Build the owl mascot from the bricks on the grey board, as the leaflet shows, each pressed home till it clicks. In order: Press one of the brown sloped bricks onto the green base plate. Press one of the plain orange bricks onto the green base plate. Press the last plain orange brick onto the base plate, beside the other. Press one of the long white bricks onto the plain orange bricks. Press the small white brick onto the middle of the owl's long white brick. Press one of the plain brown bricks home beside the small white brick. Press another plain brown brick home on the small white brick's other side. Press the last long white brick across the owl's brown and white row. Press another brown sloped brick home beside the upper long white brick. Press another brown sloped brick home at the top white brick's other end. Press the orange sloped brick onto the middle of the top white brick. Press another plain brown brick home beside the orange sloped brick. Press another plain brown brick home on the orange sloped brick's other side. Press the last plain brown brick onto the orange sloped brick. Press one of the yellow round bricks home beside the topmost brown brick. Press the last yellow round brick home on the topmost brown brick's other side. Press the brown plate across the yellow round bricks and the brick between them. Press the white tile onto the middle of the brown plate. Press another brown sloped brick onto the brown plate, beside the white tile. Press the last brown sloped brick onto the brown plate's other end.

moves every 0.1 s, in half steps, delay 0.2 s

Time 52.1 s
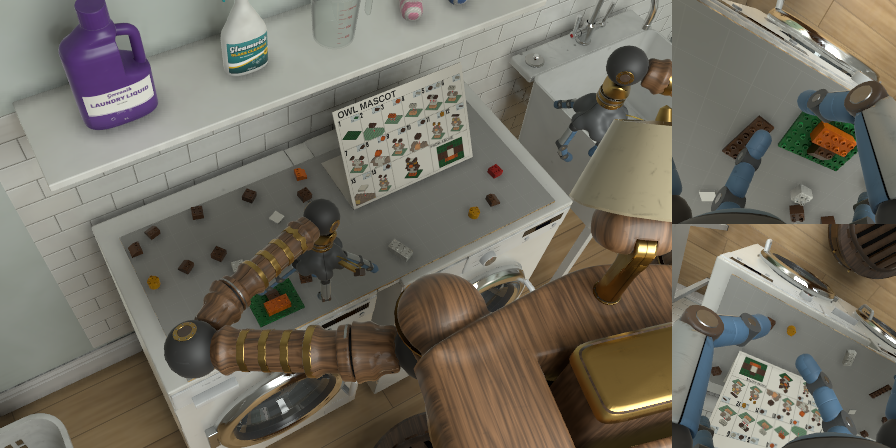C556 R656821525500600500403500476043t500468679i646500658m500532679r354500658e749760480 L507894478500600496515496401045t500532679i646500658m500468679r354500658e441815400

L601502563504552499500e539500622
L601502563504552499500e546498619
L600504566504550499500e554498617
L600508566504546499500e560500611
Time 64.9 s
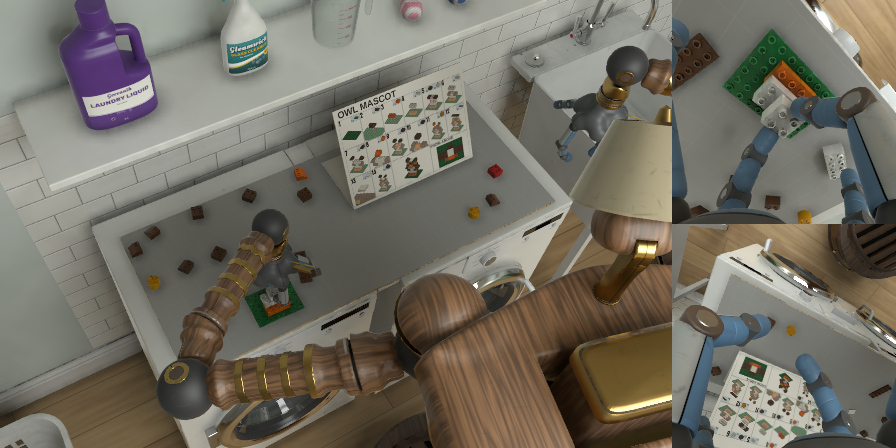C556 R656821525500600500403500476043t500468679i646500658m500532679r354500658e749761480 L472897470501600499546499411025t500523677i616500677m500478678r384500676e440814372

L502512499
L502520499
L502526499
L501526497
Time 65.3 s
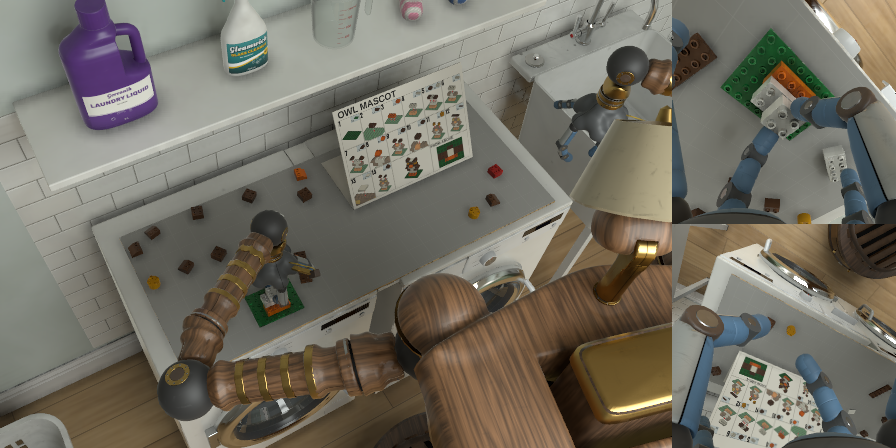C556 R656821525500600500403500476043t500468679i646500658m500532679r354500658e749761480 L472897469500600499546499411025t500523677i616500677m500478678r384500676e440814372

hold
hold
hold
L501506497
L502490499
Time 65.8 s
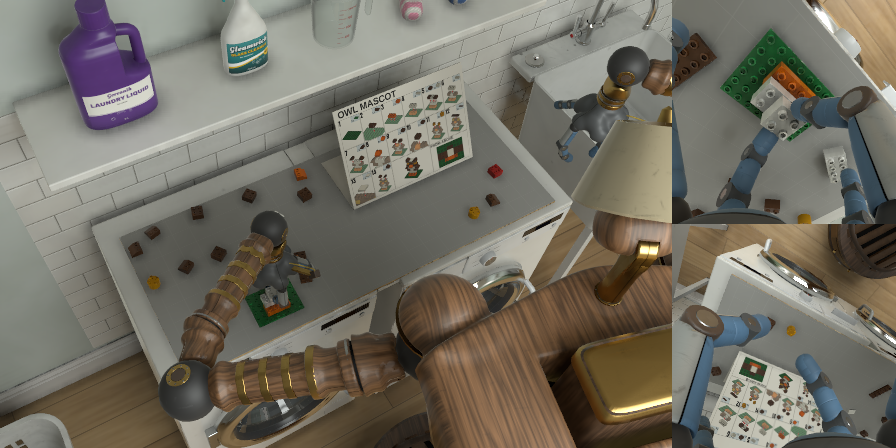C556 R656821525500600500403500476043t500468679i646500658m500532679r354500658e749761480 L472898469500600499546499411024t500522676i616500677m500479677r384500676e440815372

L502490499
hold
hold
hold
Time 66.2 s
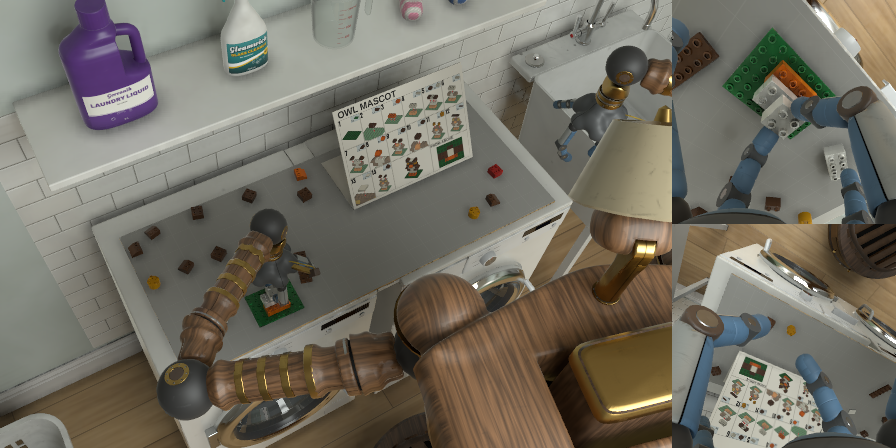C556 R656821525500600500403500476043t500468679i646500658m500532679r354500658e749761480 L472896470501600499546499411025t500523677i616500677m500478677r384500676e440814372

L501504497
L502508499500502500500
L500508500
L499508498
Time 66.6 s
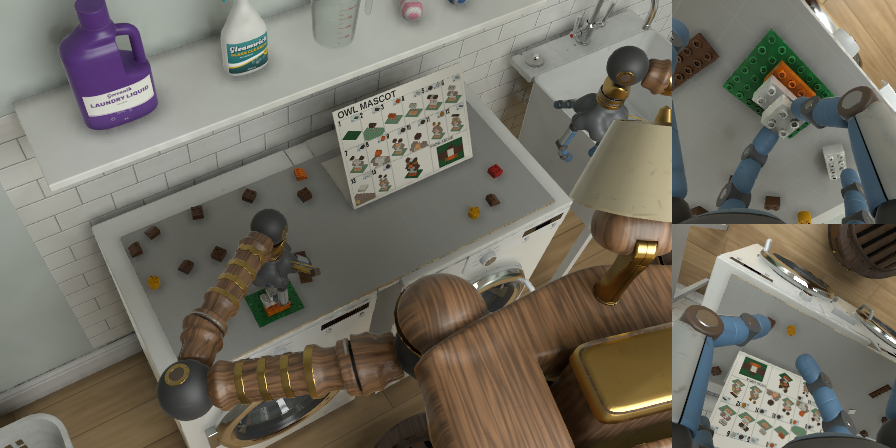C556 R656821525500600500403500476043t500468679i646500658m500532679r354500658e749761480 L472896470501600499546499411025t500523677i616500677m500478677r384500676e440814372

L501508497
L501510497
L501518497e501504504
L501524497e501504504
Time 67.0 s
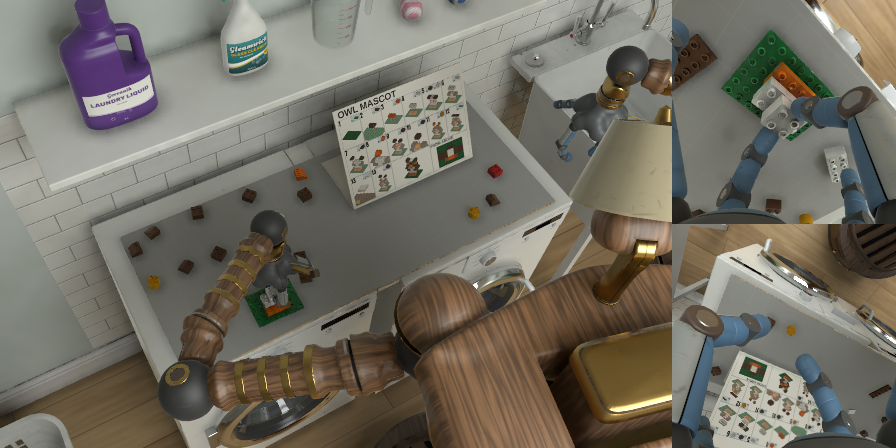C556 R656821525500600500403500476043t500468679i646500658m500532679r354500658e749761480 L472897470501600499545499411025t500523677i616500677m500478677r384500676e440815372

L501520497
hold
hold
hold
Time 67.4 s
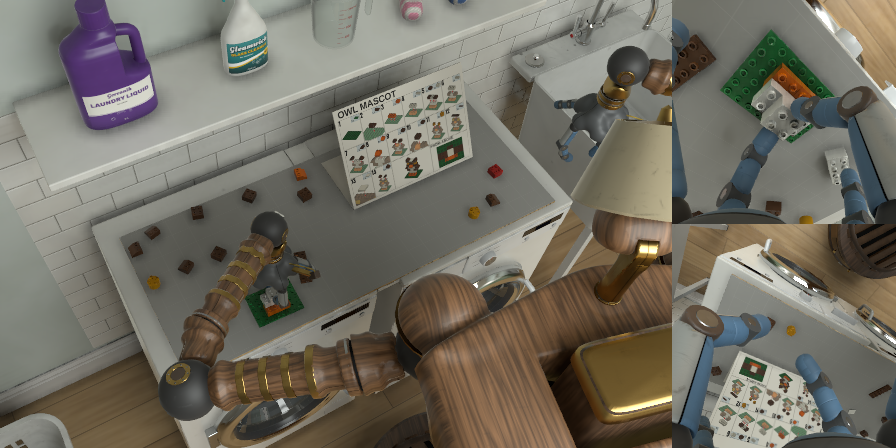C556 R656821525500600500403500476043t500468679i646500658m500532679r354500658e749761480 L472899470500600500545499411025t500523677i616500677m500478677r384500676e440815372

L501510497t500489495m500517492
L501502497t500499500m500501500
L501500497t500501500m500499500
Lt500501499m500499499
L501498497t500502499m500499499
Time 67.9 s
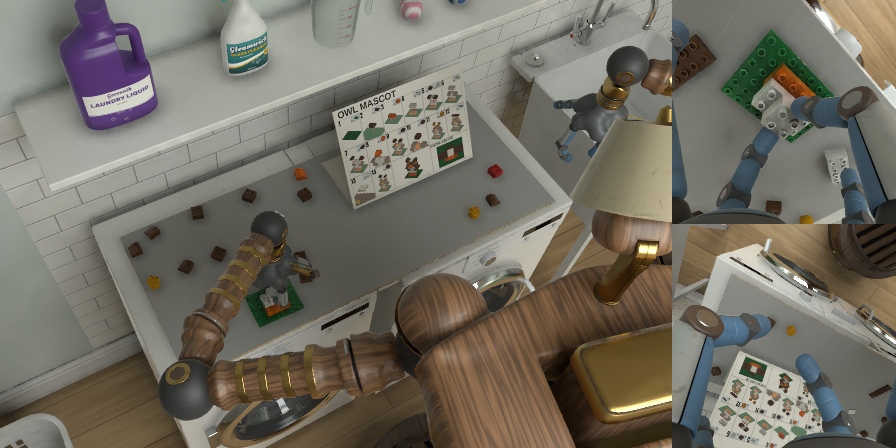C556 R656821525500600500403500476043t500468679i646500658m500532679r354500658e749761480 L472898470501600499545499411027t500524678i616500677m500477678r384500676e440814372

L501490497t500503500i502500499m500497500r498500499
L500466500t500504500m500496500
L492446507500496500500t500502500i504500498m500496500r496500498
L461450536501482497500t500502501i516500492m500496501r486500493e491472522
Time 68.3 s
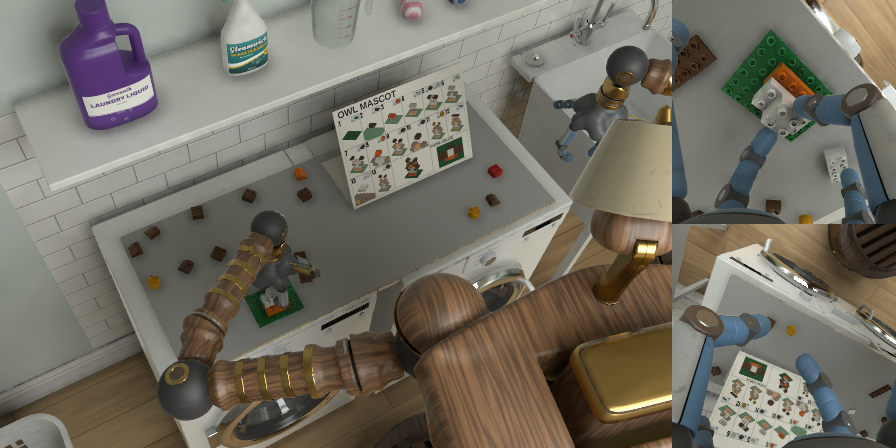C556 R656821525500600500403500476043t500468679i646500658m500532679r354500658e749761480 L472896470501600499545499411033t500527677i616500676m500475678r383500676e439813372

L428466568503468495500t500502501i520500489m500496501r483500491
L410486585504456494500i516500490r480500487
L405504589506450494500t500502501i514500489r485500489e502514550
L405516587509448495500i510500492r489500491e505520553
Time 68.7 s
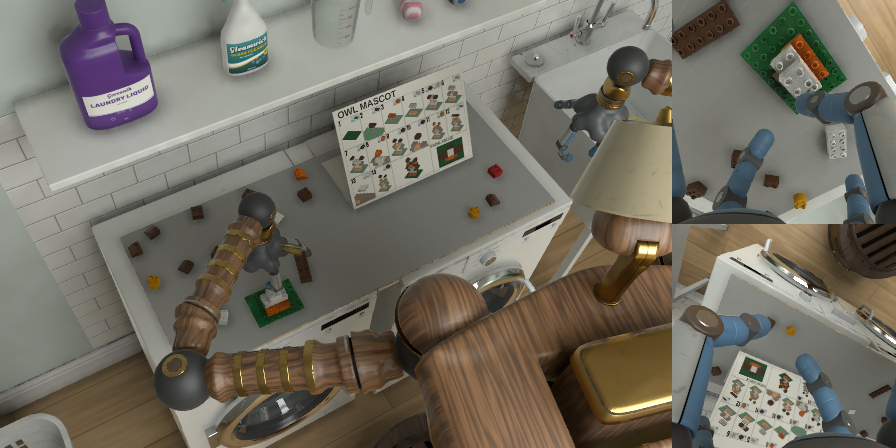C556 R656821525500600500403500476043t500468679i646500658m500532679r354500658e749761480 L462886480503600501560499420040t500530678i633500668m500470678r369500669e438810379

L410526583510448499500r493500495e508522554
L425542572508454499500i504500497e511528551
L441552556506466500500i502500498e513530544
L463554534507478502500e511528526
